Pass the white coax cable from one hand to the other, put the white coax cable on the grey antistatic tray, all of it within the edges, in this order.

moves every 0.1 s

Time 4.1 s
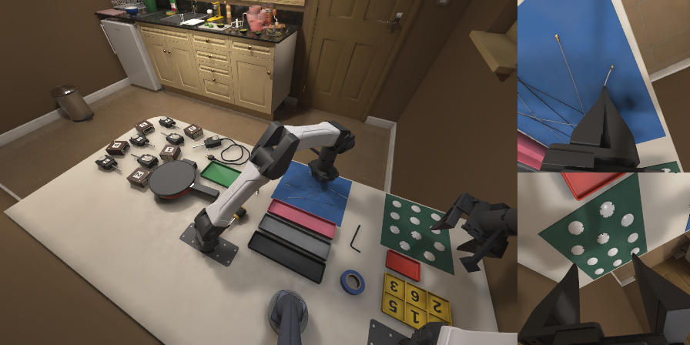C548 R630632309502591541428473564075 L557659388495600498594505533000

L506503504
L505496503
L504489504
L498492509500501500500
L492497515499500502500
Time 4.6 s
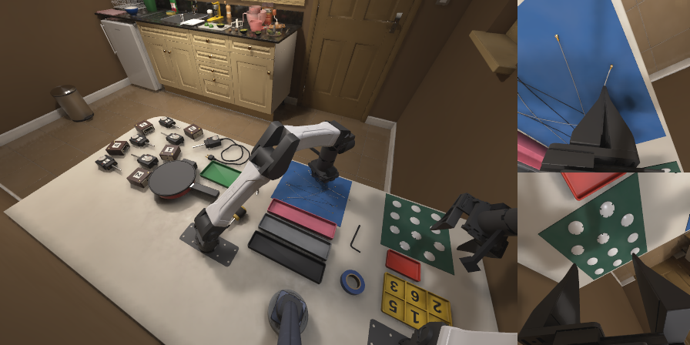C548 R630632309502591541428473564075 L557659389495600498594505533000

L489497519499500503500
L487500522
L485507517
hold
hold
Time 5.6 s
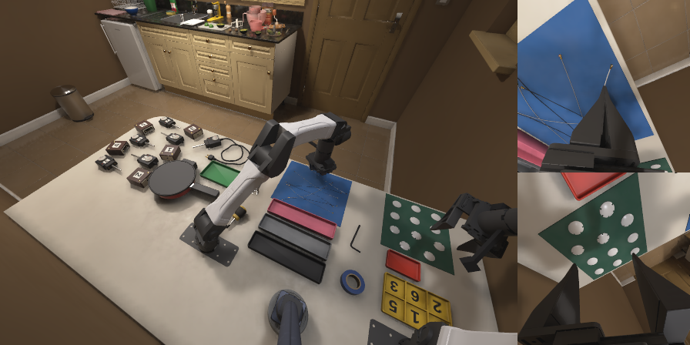C548 R630632309502591541428473564075 L555655395496600499594504534000

R493492503502495499500 L498498501499498498500
R485485507505490498496 L500485503499495493500
R473480513507483497500 L501474503498493489500
R461474519509475496495 L500463502496491485500
R450469525511468495500 L500447501495489480500
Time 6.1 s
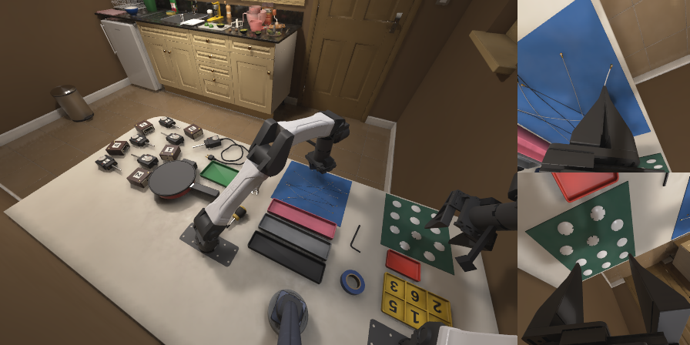C548 R625631311499590543421473555066 L555654395500600494594502535000

R443467529511464495496 L500436498493488477500
R441471532510461496500 L499432494491487475500
R439476533509460497496 L496434489488487475500
R439479532509460498500 L491442481485487477500
R438481532509460498495 L486451474482488480500
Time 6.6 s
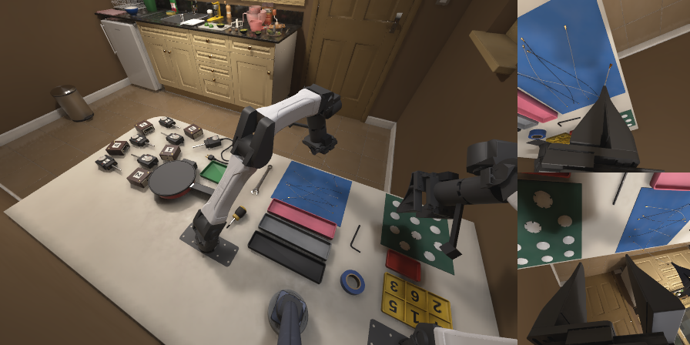C548 R602621324482585549404475508053 L553632394528595489584481551000

R438482536511459497500 L480462466480489485500
R438480539514459496496 L477471460479491488500
R438480540516459496500 L473477455481492489500
R437483540517459497497 L469482451482492488500
R437487540517459498500 L468484451485491487500
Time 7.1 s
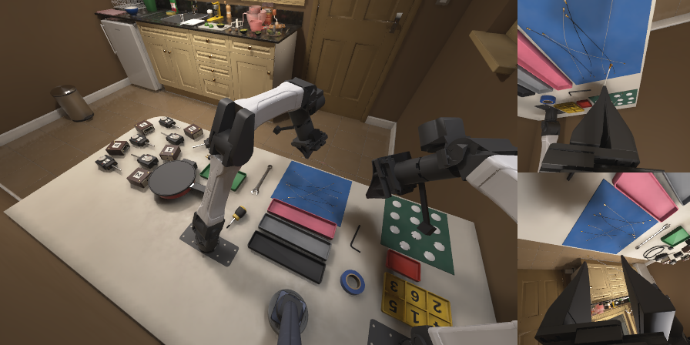C548 R581616334465581548408480465046 L544627382539588474578484561000

R435492540517458498500 L472483455488491484500
R434495540518458499500 L479483463492491483500
R434498539519458500500 L485484470494492483500
R438499536518461501500 L491486479495493486500
R443500533517464501500 L496489486497495488500
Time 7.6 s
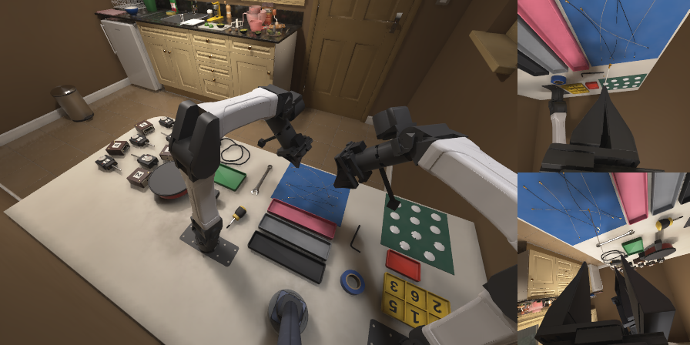C548 R557616347445574538436492423046 L532623366552579467570483570000

R454499528515470502500
R465499522513477502500 L501494497499497494500
R477498515509484502500
R485497511
hold
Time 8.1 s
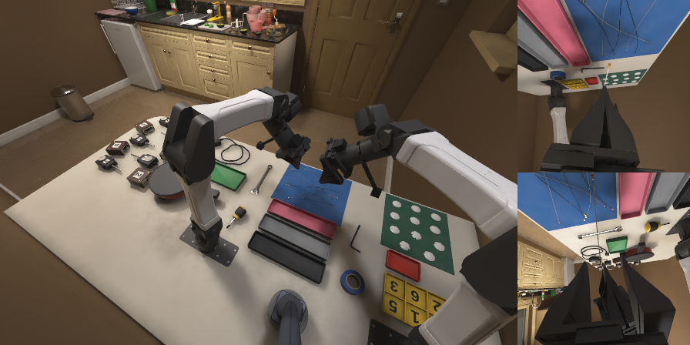C548 R549617352438571533454500411046 L532623365555576466568482571000

hold
hold
hold
hold
hold
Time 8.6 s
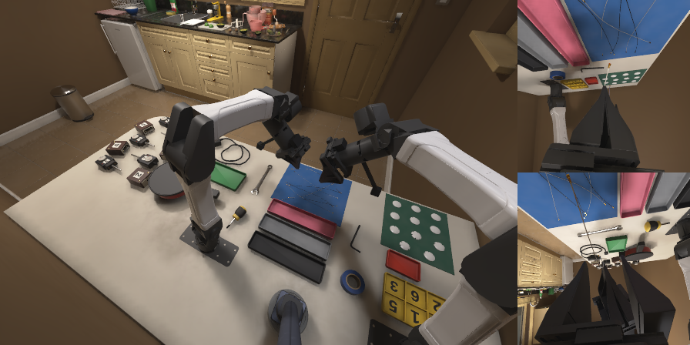C548 R548616352437571533454501411046 L533623365555576466568482571000

hold
hold
hold
hold
hold
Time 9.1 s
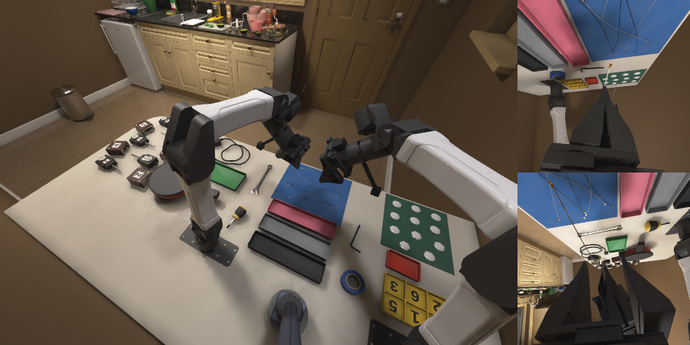C548 R548616352437570533454501411046 L533623365555576466568482571000

hold
hold
hold
hold
hold
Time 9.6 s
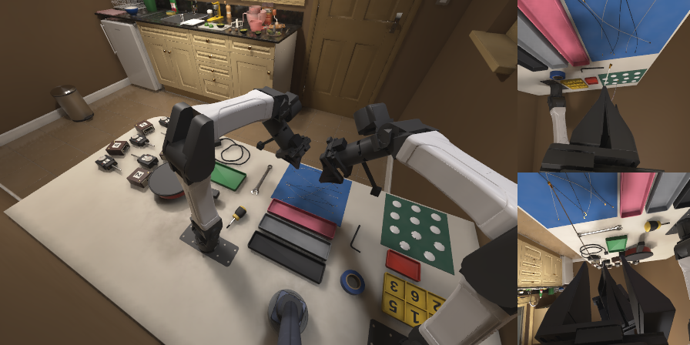C548 R548616352437570533455501411046 L533623365555576466568482571000

hold
hold
hold
hold
hold
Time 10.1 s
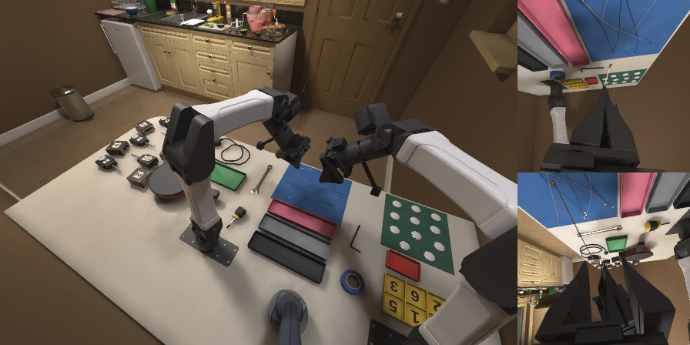C548 R548616352437570533455501411046 L533623365555576466568482571000

hold
hold
hold
hold
hold
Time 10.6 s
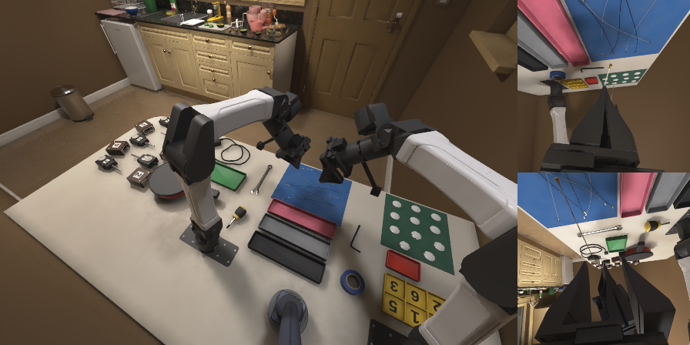C548 R548616352437570533455501411046 L533623365555576466568482571000

hold
hold
hold
hold
R494499509500499503500
R496500512499501504500
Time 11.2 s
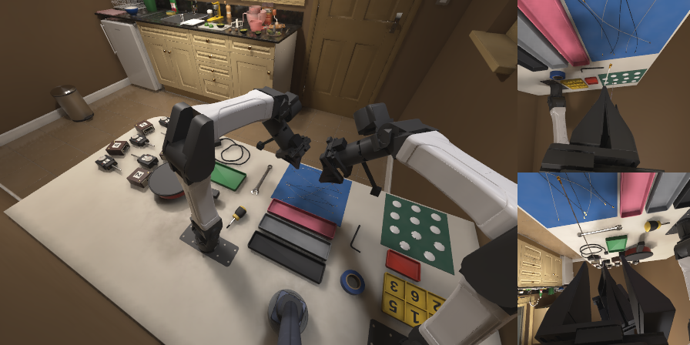C548 R548616352437570533455501411046 L533623365555576466568482571000

R495502518499502506500
R493505521498503506500
R487509521498502506500
R482512520499501505500
R485519515498501502500
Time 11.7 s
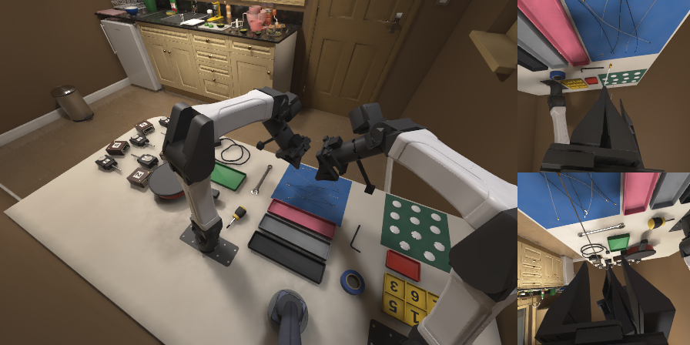C548 R547618356436570533453498412046 L532623365555576466568482571000

R490524509498502500488
R494521507498502499500
hold
R498517503
hold
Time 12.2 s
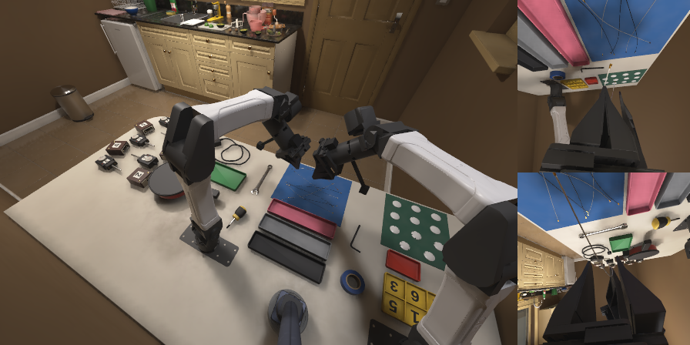C548 R545621358435569533452497412034 L532623365555576466568482571000

hold
hold
R499516501497501498484
hold
hold
hold
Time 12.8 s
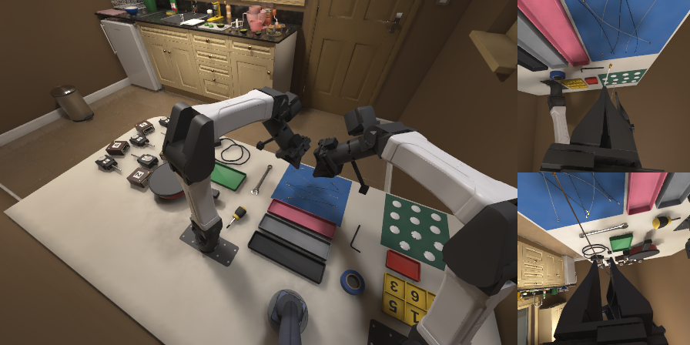C548 R545621358435569533452497412018 L532623365555576466568482571000

R499516501497501498482
hold
hold
hold
hold
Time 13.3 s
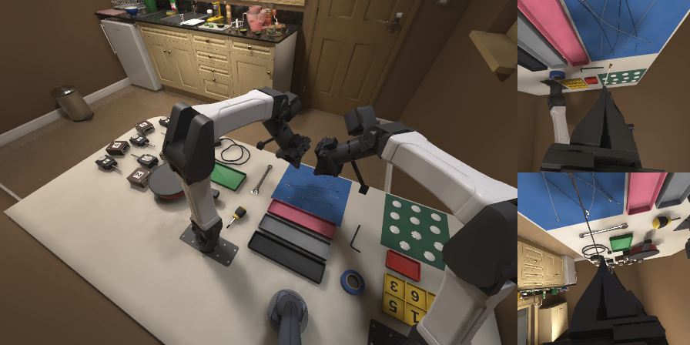C548 R545621358435569533452497412000 L533623365556576467568482571000

hold
hold
hold
L500500500500500500500
hold
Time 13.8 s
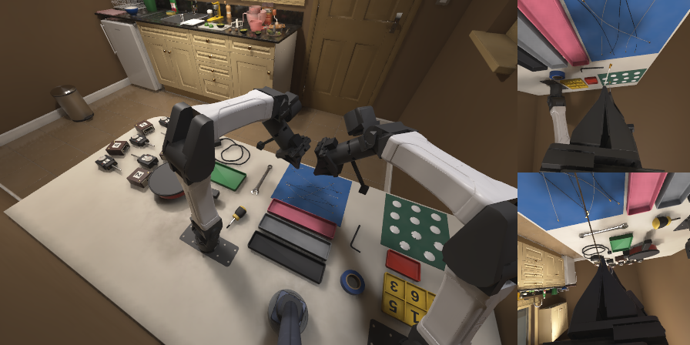C548 R545621358435569533452497412000 L533623365556576467568482571000

hold
hold
L500500500500500500530
hold
hold
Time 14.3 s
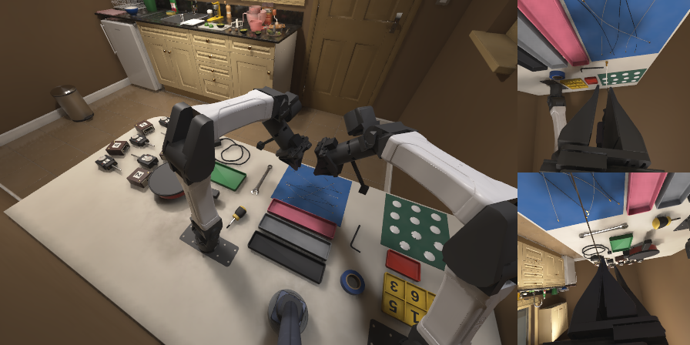C548 R545621358435569533452497412000 L533623365556576466568482571025

hold
hold
hold
L499496501500500499500
L497487502501500497500
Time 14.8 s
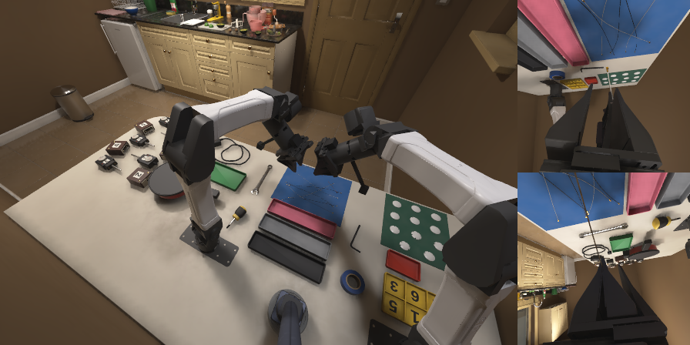C548 R545621358435569533452497412000 L533623365556576466568482571030

R498512499498502498500 L492480504502500497500
R496502494500502498500 L484474509504500498500
R493497486501502497500 L477469513505497501503
R487497474500501495500 L469468512504493504500
R482497461499501492500 L463472510503489507504
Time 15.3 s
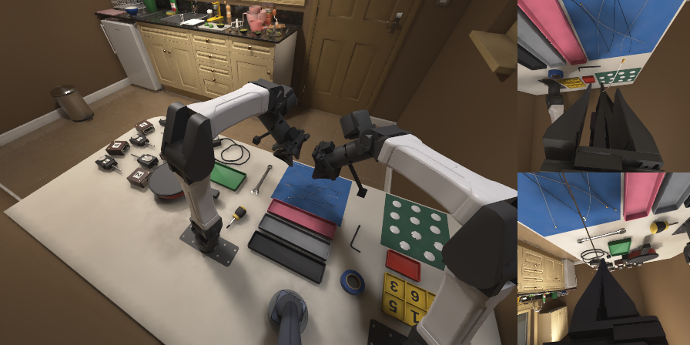C548 R543624355437571531452496412000 L529618368556577470566480573033

R478498448498501490500 L458477508503485511500
R477503440496502488500 L456482508503482514505
R478509438494503486500 L455486508503479516500
R481514442494504485500 L455489508504477518504
R484519447494505484500 L454491509504476518500
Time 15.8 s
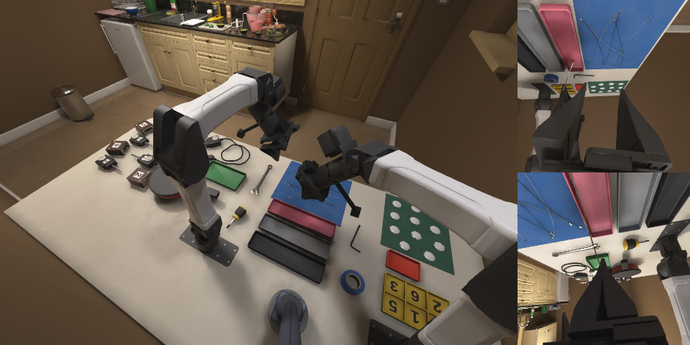C548 R532627335444579524456496410000 L517614371550584480555487583046

R488526450493505483500 L455491509504476518504
R492536456491506482500 L457491510504477517500
R496540463491506482500 L462491509504479515500
R501535473492506485500 L469490507504483512500
R505531482493505487500 L476490504504487508500
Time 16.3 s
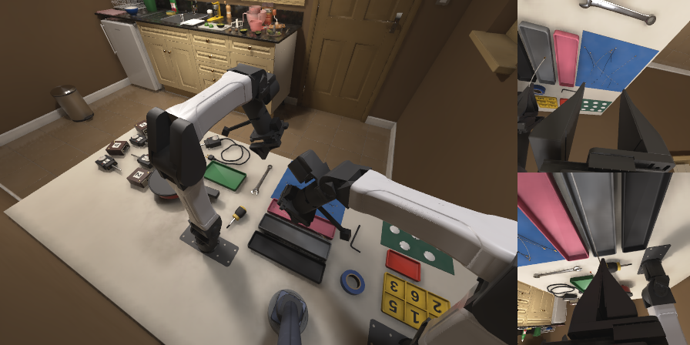C548 R525634321456588518456497410000 L506615374538592491539493592050

R508526488
hold
hold
hold
L493491500502497501500
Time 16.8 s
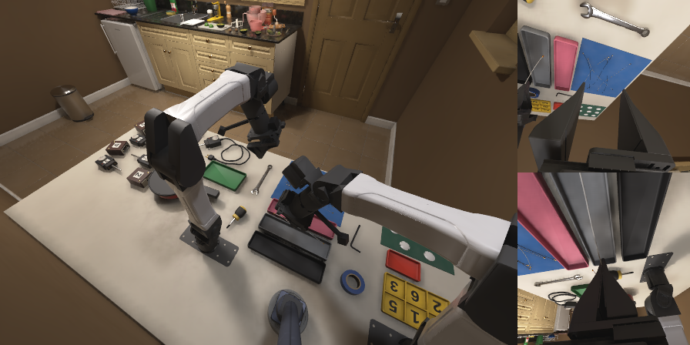C548 R525638319461591517453497412000 L503614375534594495532493594050

hold
hold
hold
hold
hold
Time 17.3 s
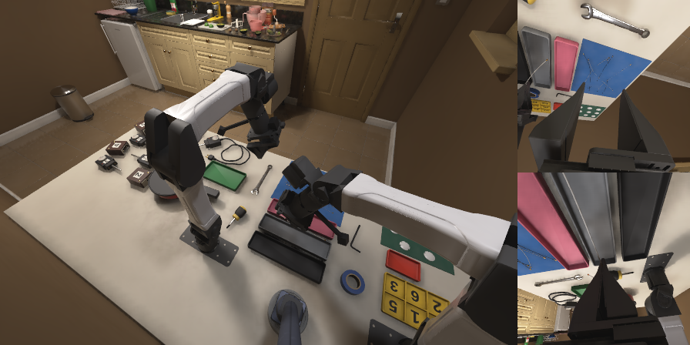C548 R525638319462591517453497412000 L502614375533594495532494594050

hold
hold
hold
hold
hold
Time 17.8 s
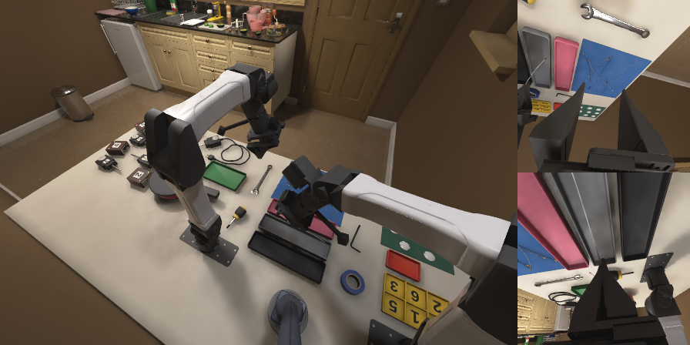C548 R525638319462591517453497412000 L502614375533594495532494594050

hold
hold
hold
hold
hold
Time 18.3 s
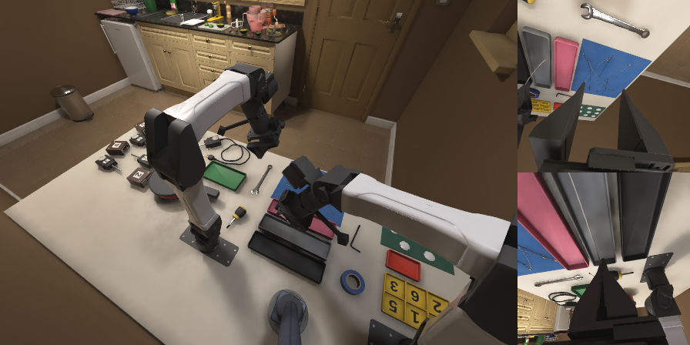C548 R525638319462591517453497412000 L502614375533594495532494594050

hold
R501515493497497497500
R497518494498492499500
R498525494498487500500
R499531496499483500500
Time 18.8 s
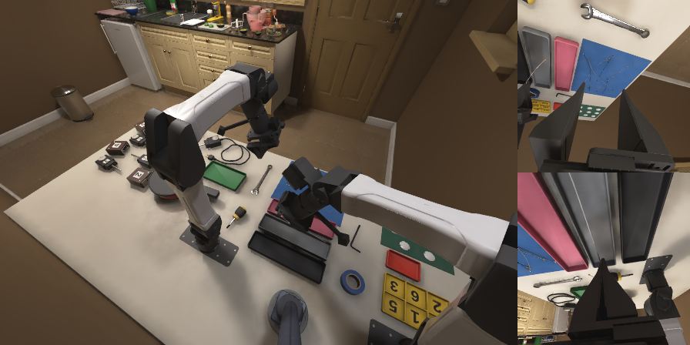C548 R525640318462591516455497411000 L502614375533594495532494594050

R499535496499482501500
R499536497499483501500
R498536498
R497535499
R497534501
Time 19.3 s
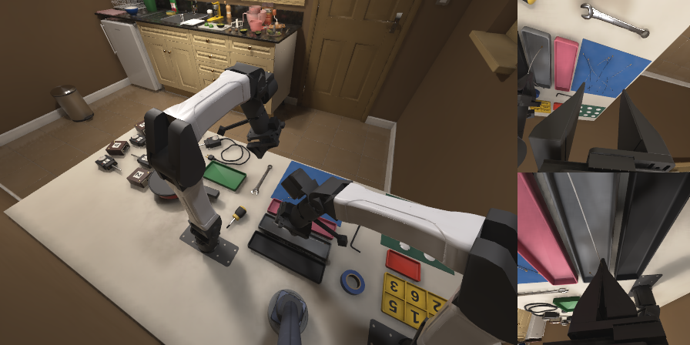C548 R526648317461591510469497405000 L502614375533594495532494594050

R497533501
R497528502
R497523502
R498518501
R498513501499498502514
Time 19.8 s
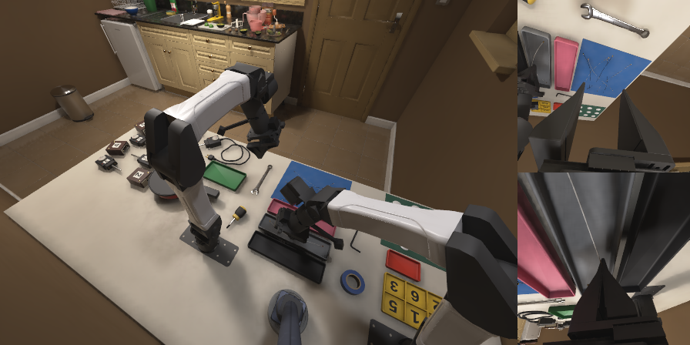C548 R525656317460591510471497404000 L502614375533594495532494594050

hold
R500511499
hold
hold
hold
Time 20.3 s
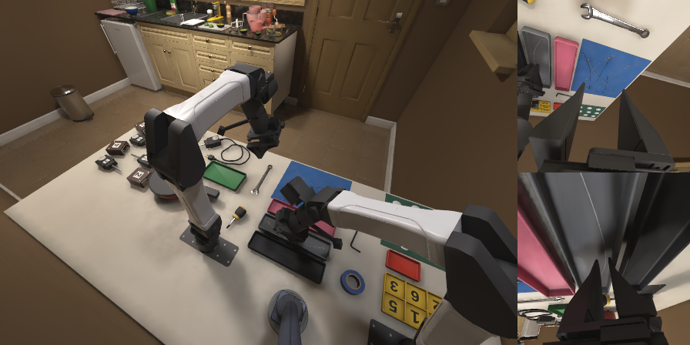C548 R525656318459590510472498404014 L502614375533594495532494594050

hold
R500494500500499502500
R499478502502499503500
R501466502
R505456500503499503503
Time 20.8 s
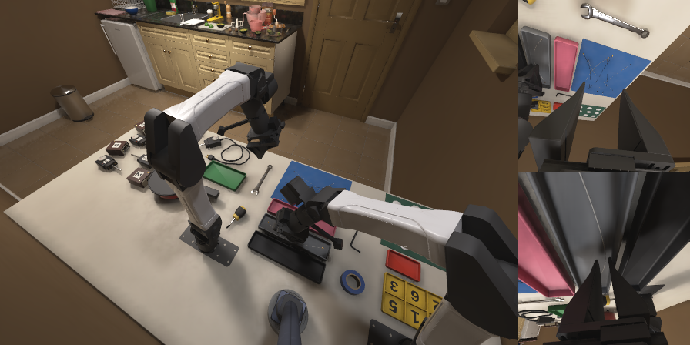C548 R525655317459591510472497404014 L502614375533594495532494594050

R513445500504504502500
R525440498504509501509
R541447490500514498500
R556458481497519495509
R566463476495522494500
